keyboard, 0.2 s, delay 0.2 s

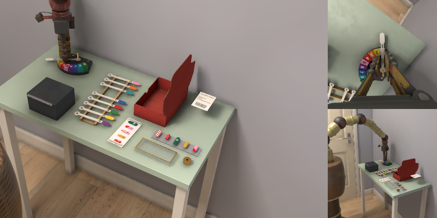R -313 1003 1436, 0 100 0, -13 0 99, 16. Camera 1043, 5 66 75, 100 -8 0

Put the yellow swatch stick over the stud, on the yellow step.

> d13 r26 s24 q8
